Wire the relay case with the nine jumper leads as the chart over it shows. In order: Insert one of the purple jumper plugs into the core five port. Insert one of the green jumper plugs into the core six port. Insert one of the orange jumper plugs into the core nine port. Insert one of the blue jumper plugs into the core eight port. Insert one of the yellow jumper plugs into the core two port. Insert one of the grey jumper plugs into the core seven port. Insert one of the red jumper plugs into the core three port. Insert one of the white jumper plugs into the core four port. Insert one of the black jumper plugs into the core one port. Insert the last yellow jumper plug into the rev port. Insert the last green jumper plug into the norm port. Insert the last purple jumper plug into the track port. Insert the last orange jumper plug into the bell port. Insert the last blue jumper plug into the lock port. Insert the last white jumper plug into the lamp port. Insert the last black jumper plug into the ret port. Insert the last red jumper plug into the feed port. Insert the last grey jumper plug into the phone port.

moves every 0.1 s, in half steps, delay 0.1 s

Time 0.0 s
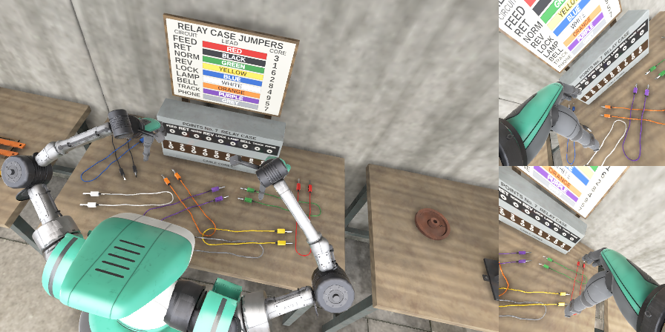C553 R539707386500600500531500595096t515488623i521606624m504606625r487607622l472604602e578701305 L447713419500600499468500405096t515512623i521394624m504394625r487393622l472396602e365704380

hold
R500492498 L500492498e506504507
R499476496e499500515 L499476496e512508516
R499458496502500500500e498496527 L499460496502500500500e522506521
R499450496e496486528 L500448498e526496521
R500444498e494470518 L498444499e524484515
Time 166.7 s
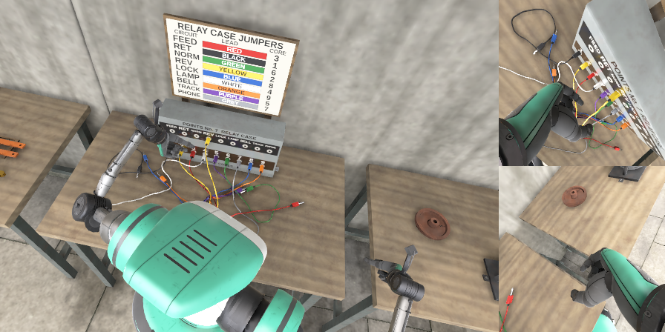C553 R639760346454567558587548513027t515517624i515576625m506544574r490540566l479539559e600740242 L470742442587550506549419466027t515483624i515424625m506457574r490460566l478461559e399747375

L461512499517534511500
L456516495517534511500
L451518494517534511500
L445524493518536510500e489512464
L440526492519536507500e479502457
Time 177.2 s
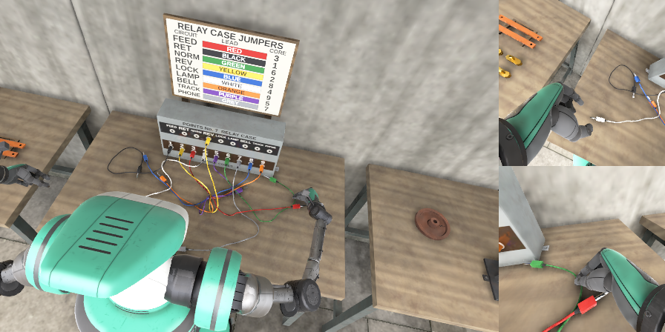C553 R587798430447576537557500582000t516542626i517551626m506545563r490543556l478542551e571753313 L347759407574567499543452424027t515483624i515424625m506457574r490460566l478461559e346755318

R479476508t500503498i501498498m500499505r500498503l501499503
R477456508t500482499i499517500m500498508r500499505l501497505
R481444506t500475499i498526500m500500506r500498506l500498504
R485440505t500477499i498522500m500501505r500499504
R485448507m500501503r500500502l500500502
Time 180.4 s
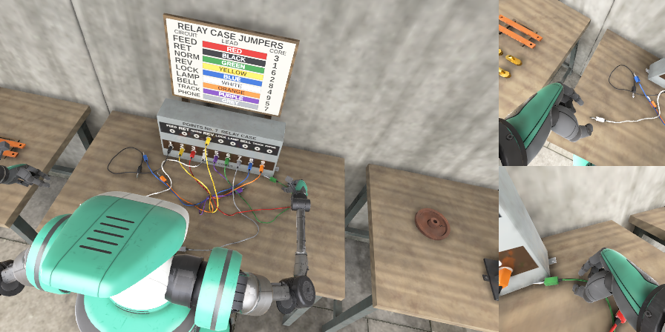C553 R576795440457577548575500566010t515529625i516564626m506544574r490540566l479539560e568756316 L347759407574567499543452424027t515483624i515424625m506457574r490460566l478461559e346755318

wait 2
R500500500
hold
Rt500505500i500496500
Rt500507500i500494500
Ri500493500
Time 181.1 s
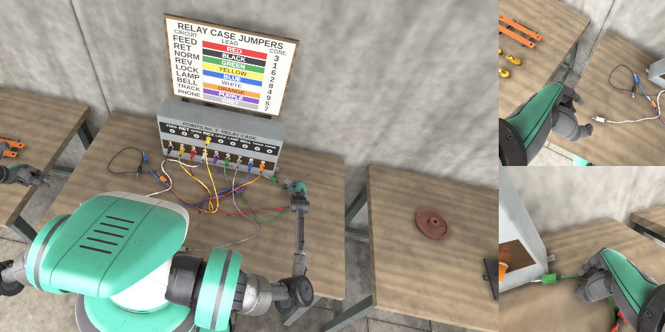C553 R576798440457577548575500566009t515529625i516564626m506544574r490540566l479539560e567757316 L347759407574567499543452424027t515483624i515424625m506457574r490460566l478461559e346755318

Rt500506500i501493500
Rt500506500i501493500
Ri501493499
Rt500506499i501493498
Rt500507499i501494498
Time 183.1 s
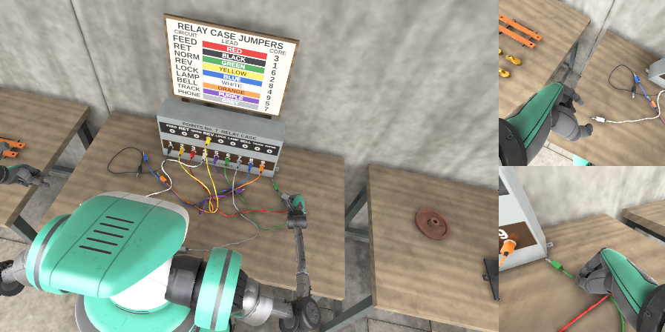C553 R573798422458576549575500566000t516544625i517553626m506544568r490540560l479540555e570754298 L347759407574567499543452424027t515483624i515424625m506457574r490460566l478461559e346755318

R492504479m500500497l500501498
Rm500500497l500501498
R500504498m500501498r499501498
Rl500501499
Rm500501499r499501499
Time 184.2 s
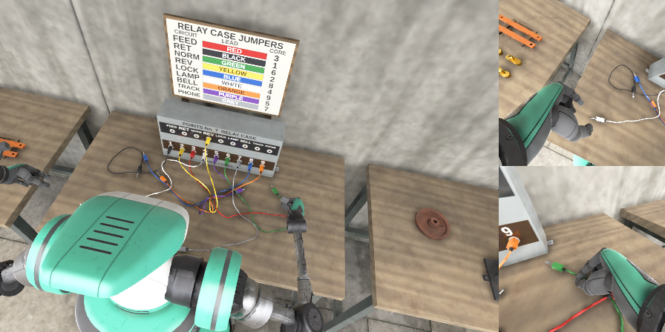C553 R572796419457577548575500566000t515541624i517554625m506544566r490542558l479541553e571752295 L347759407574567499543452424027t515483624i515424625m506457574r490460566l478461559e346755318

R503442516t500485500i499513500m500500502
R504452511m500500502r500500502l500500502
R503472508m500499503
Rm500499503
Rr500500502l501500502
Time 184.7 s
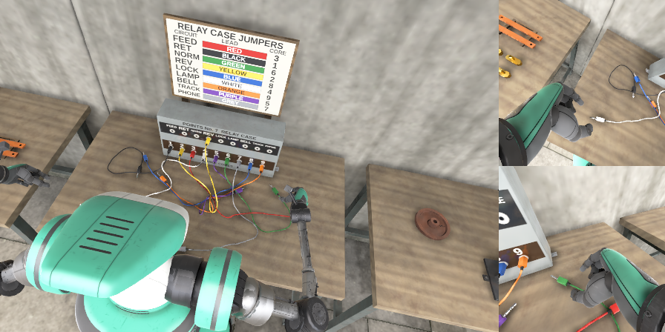C553 R573784423458577548575500566028t515517624i515576626m506544572r490541564l478540557e574749298 L347759407574567499543452424027t515483624i515424625m506457574r490460566l478461559e346755318

hold
R492504503500502500500
R477510519500510500500l500499501
R463514531500516500500
R458514538502518500500
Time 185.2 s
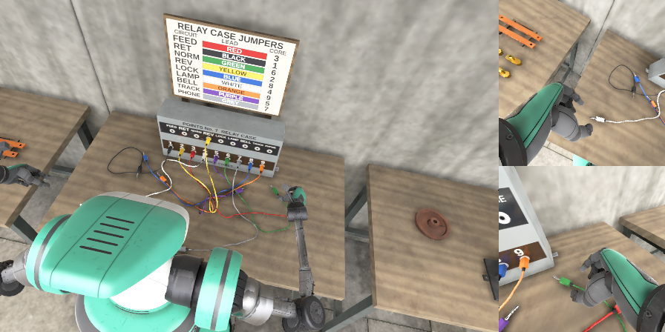C553 R570785425459577550578500563028t515517624i515576626m506543574r490541566l479539559e572752299 L347759407574567499543452424027t515483624i515424625m506457574r490460566l478461559e346755318

R463514533502516500500
R474510523500512500500
R484506513
hold
R498502500500502500500
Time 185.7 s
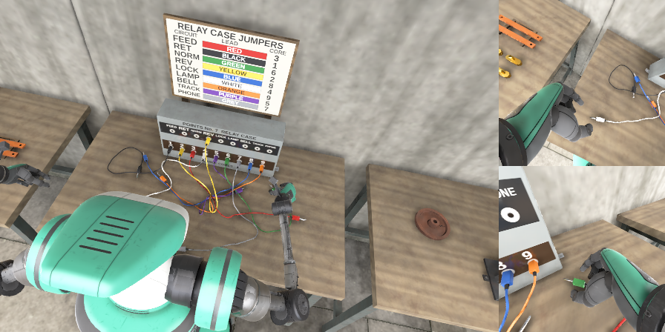C553 R563788432465577554584500555028t515517624i515576626m506543574r490541566l478539560e564761307 L347759407574567499543452424027t515483624i515424625m506457574r490460566l478461559e346755318

R500500500
hold
hold
R507520507500498500500t500505500i500495500
R514542512500496500500t500510500i500489500e499500508
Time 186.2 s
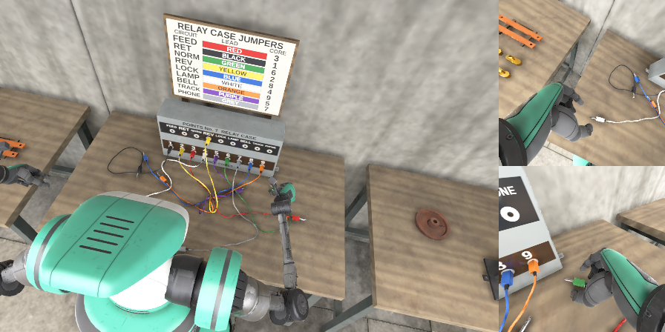C553 R563788432465577554584500554028t515517624i515576626m506543574r490541566l478539560e564762307 L347759407574567499543452424027t515483624i515424625m506457574r490460566l478461559e346755318

R512550512t500512500i500487500e497504507
R507542507t500511500i501487500
R500526500t500510500i500493500
Rt500504500i500495500
Rt500504500
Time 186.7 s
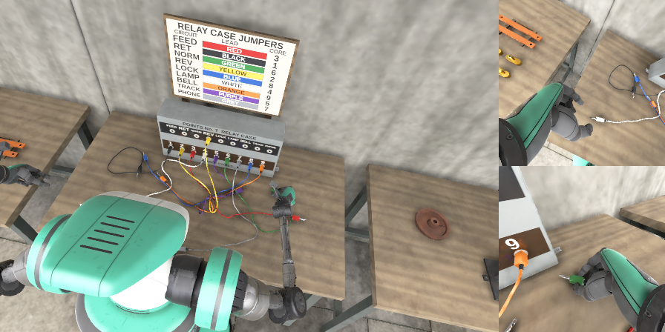C553 R565798434464577553583500556005t515532625i516561626m506543574r490541566l478539560e562763309 L347759407574567499543452424027t515483624i515424625m506457574r490460566l478461559e346755318

Rt500505498i501491497m500500499r500500499l501500499
Rt501512495i503485494m500500497r500500497l501500497
hold
Rt501513496i502488496m500500497r500500497l501500497
Rt502518494i502484494m500500497r500500497l501501497
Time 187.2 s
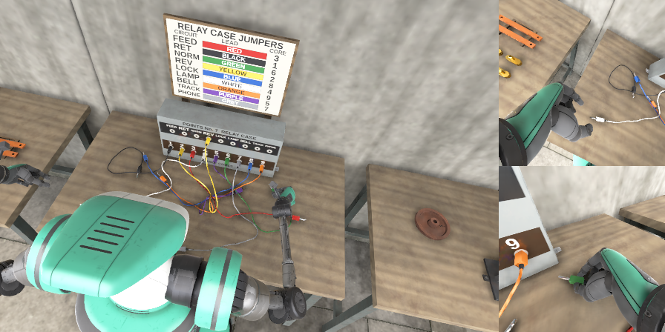C553 R565798434464577554583500556003t515532624i517557625m506543571r490541563l479539557e562763309 L347759407574567499543452424027t515483624i515424625m506457574r490460566l478461559e346755318

Rt502519493i502483493m500500497
Rt502519493i503481492m500500497r500500497l500500498
Rm500500497r500500497l500500498
hold
R502496500t503523491i504478490m500500497r500501497l500501498
R502472500t504531486i506470484m500500497
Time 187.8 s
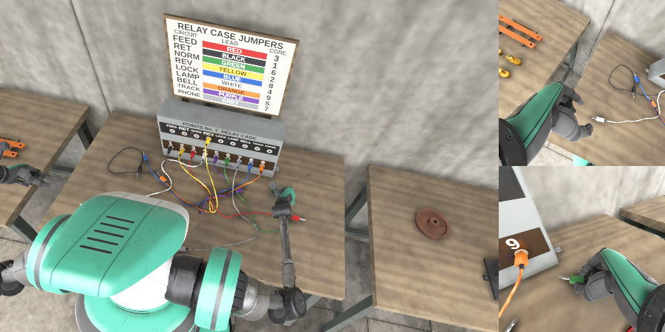C553 R565798434464577554583500556002t515533624i516557625m506544567r490540559l479540553e562763309 L347759407574567499543452424027t515483624i515424625m506457574r490460566l478461559e346755318

R501446494t504532486i506469484l500501499
R502432479t505532486i505468483m500501498r499501499l500501499
R502432465498500502500
R488432466492504512500
R467436474486508521500t506532485r500501499l500501500e517478505
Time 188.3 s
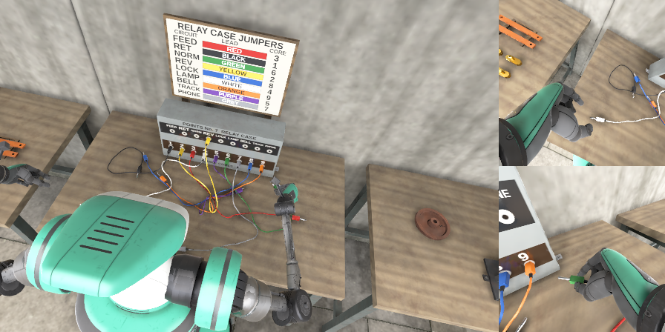C553 R565785430464576554583500555002t514534624i517557625m506545564r490542557l478541551e566759305 L347759407574567499543452424027t515483624i515424625m506457574r490460566l478461559e346755318

R451444489483510528500
R445450498482510532500
R441454501480510534500
R441452501482510534500
R443452500482512534500
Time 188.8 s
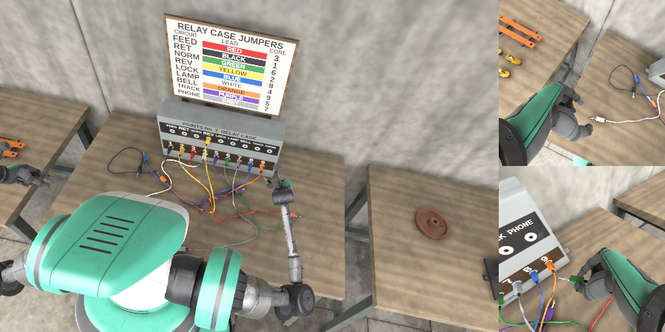C553 R553771427450573546584528546002t515534624i517557625m506545563r490543556l478542551e567757312 L347759407574567499543452424027t515483624i515424625m506457574r490460566l478461559e346755318

R443454500484512534500
R441456501484510534500
R442458503484510535500
R442460505486512535500
R440466505486514535500
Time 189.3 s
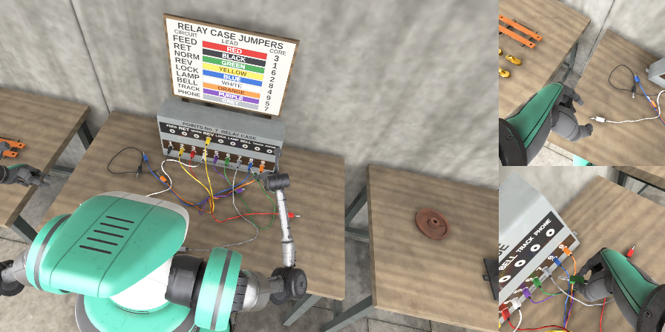C553 R538759426434563542575558532002t515534624i517557625m506545563r490543556l478542551e563759325 L347759407574567499543452424027t515483624i515424625m506457574r490460566l478461559e346755318

R436472508488514533500
R433476510488514533500e468508538
R431482513488516535500
R430488515490518534500
R426494520492518532500
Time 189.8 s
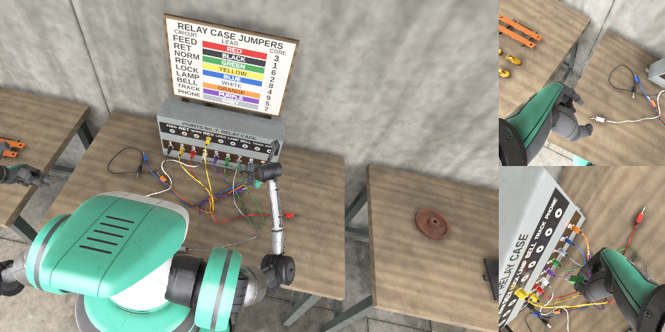C553 R521752429424546545557580515002t515534624i517557625m506545563r490543556l478542551e554761336 L347759407574567499543452424027t515483624i515424625m506457574r490460566l478461559e346755318

R425500522492518532500
R423504522492520532500
R421508523494520534500
R421508525496522533500t507532485i506468483m500500499
R421508525496522533500e447522502
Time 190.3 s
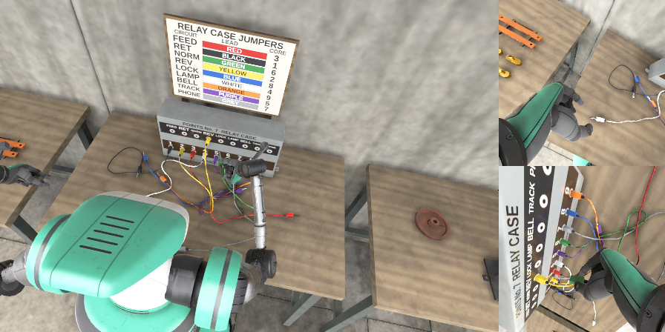C553 R501751435422527556533594501002t515534624i517557625m506545563r490543556l478542551e540766341 L347759407574567499543452424027t515483624i515424625m506457574r490460566l478461559e346755318

R421508525498522531500e465514498
R423508524500522531500e469514496
R423510524500520533500e454518494
R428510528502520530500e444518494
R442512539502516524500t503533485i507466482
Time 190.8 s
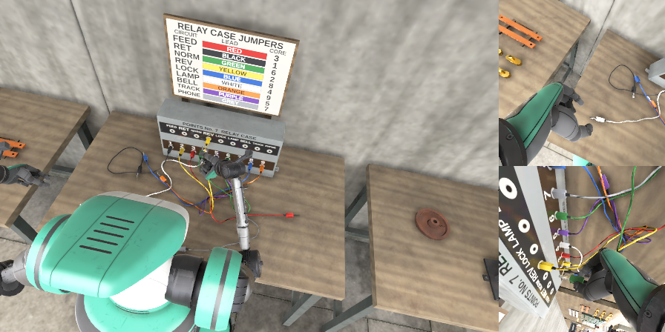C553 R482753442429507570505600495002t516534624i516557625m506545563r490543556l478542551e529771341 L347759407574567499543452424027t515483624i515424625m506457574r490460566l478461559e346755318

R462514550501512518500
R484512544500508510500
R498508531
R505504513
hold
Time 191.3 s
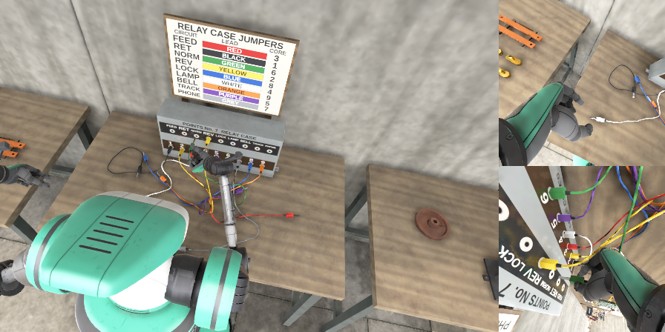C553 R473755452436497577490599495002t515534624i516557626m506545562r490543556l478542551e520771344 L347759407574567499543452424027t515483624i515424625m506457574r490460566l478461559e346755318

R502498500
hold
R500500502
hold
hold
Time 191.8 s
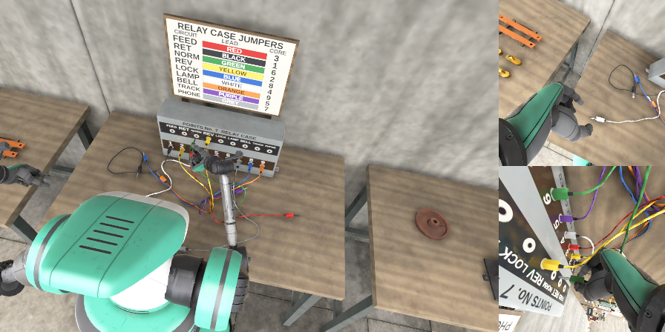C553 R473755453436497577490599496002t515534624i516557626m506545562r490543556l478542551e520771344 L347759407574567499543452424027t515483624i515424625m506457574r490460566l478461559e346755318

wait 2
R502500512500502500500
R502502524
R504502530500502500500
R505500528
R505498526
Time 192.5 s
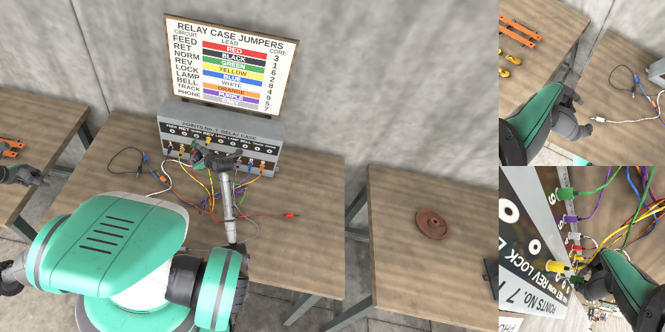C553 R474756457437497577491599496002t515534624i516557626m506545562r490543556l478542551e519769347 L347759407574567499543452424027t515483624i515424625m506457574r490460566l478461559e346755318

R504498524
R505498517
hold
hold
hold
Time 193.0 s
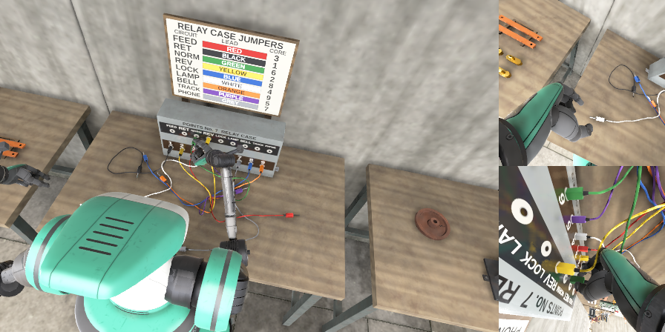C553 R475756461437497577490599495002t514534624i516557626m506545562r490543556l478542551e519767349 L347759407574567499543452423027t515483624i515424625m506457574r490460566l478461559e346755318

hold
R501498508t505533485i507465481
R502498510t504527489i505472486m500500502r500500501l501499501
R501498506t503511496i502489495m500499507r500499504l501498503
R500496500t502497500i500505499m500497508r500498508l501497506
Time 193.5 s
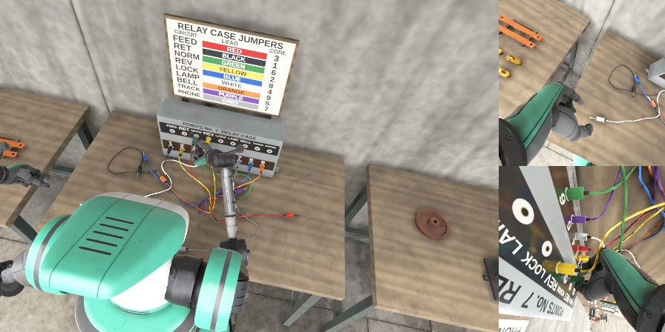C553 R475756461437497577490599495002t514534624i516558626m506544565r490542557l478541552e519767350 L347759407574567499543452423027t515483624i515424625m506457574r490460566l478461559e346755318

R502494475t501494501i498508500m500499508r500499505l501498506
R503492453t501493501i499508500l500499505
R505484458m500501504r500500502
R503476483t500498500i500501500r500500503e510500500
R501478504r500500503
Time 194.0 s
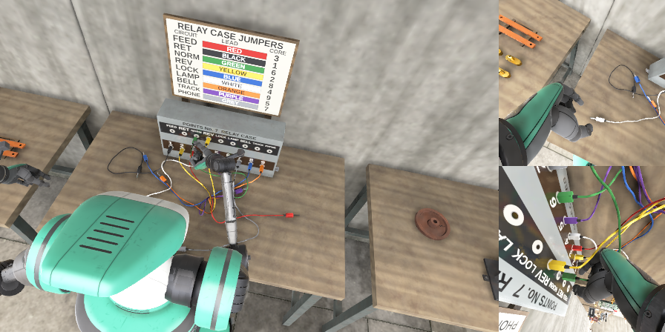C553 R475753454437497578491599496012t515528624i515567625m507543574r490541564l478539559e520770346 L347759407574567499543452424027t515483624i515424625m506457574r490460566l478461559e346755318

R503490516t500501500r500499504
R504496522i500499500r500499502
R505494526r500499500
R508492531r500500499
R509492539i501496499
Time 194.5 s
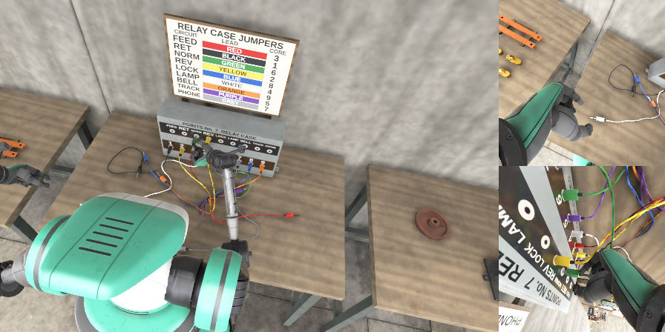C553 R476751456436498577491599495013t515528624i514570626m507543575r490540567l478539559e521767349 L347759406574567499543452423027t515483624i515424625m506457574r490460566l478461559e346755318

R507496539i501493499
Ri502490499
Ri502489499
Ri502490499
hold
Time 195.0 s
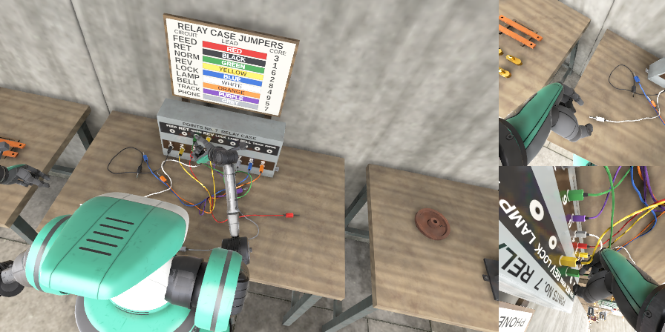C553 R476750459436499577490599493013t515528624i514569626m507543574r490540566l478539559e520765351 L347759406574567499543452423027t515483624i515424625m506457574r490460566l478461559e346755318

R503496516t500497500i502493498
R504500499502500500500t500491500i502499499
R507504474500500500500t500489500i502502499
R516498442t500492500i502504499
R525488416500498500500i500507500
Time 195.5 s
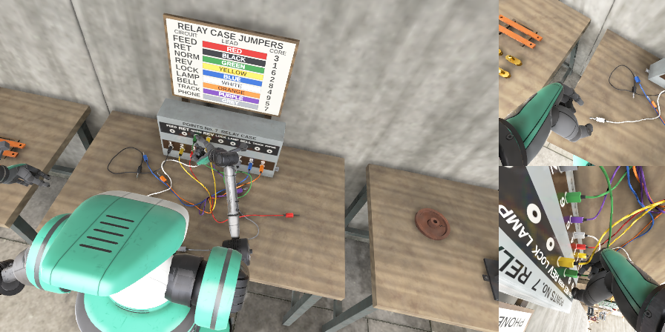C553 R477751456436499577490599493022t515520624i516569625m507543575r490540566l478539559e521767350 L347759407574567499543452424027t515483624i515424625m506457574r490460566l478461559e346755318

R534476408501494494500i499505500e538524452
R543476415500490488500i499504501
R567492443498482480500
R588510469497476474500
R601518483498474470500
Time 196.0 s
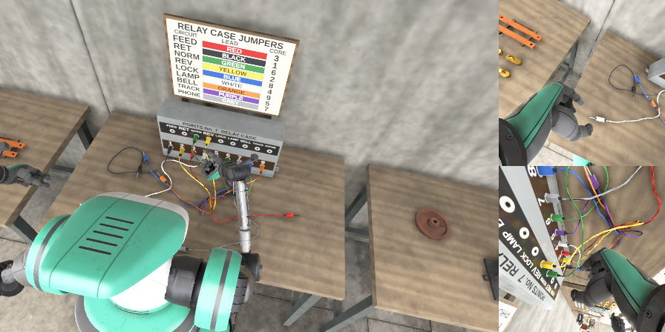C553 R492748437428509569504600492027t515517624i515576626m507543575r490540566l478539559e534770339 L347759407574567499543452424027t515483624i515424625m506457574r490460566l478461559e346755318

R603520485498474470500
R603520483500474469500
R601520483503476471500
R598520482503476471500
R596518482504476469500
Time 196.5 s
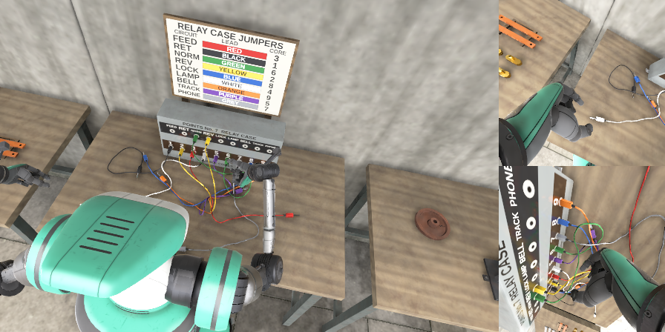C553 R515754432420526554529596497027t515517624i515576626m507543575r490540566l478539559e547765337 L347759407574567499543452424027t515483624i515424625m506457574r490460566l478461559e346755318

R596516478506476468500
R593514475509478470500
R592512469509478470500
R590510467511478470500
R587508464513478469500
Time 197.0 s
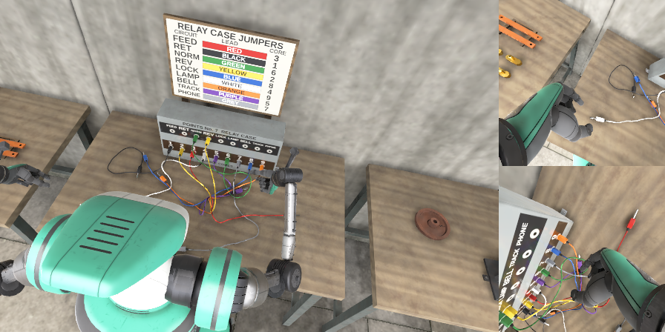C553 R539759425420545540553584511027t515517624i515576626m507543575r490540566l478539559e560759330 L347759407574567499543452424027t515483624i515424625m506457574r490460566l478461559e346755318

R584506460515480469500
R583502454517482468500
R582500450517482470500
R579496445519482470500
R575494443519484472500
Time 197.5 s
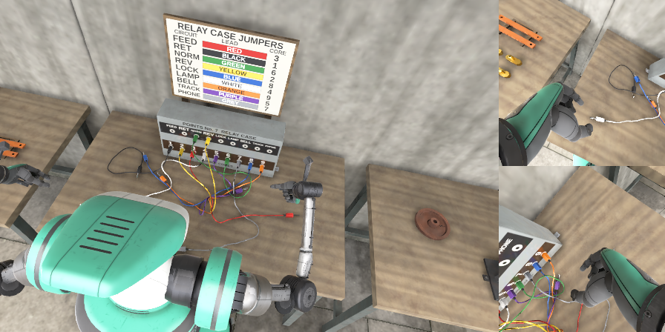C553 R561760414428560534569565532027t515517624i515576626m507543575r490540566l478539559e569755315 L347759407574567499543452424027t515483624i515424625m506457574r490460566l478461559e346755318

R564494448518486474500
R549496458515490481500
R528498475508494488500
hold
R502500500
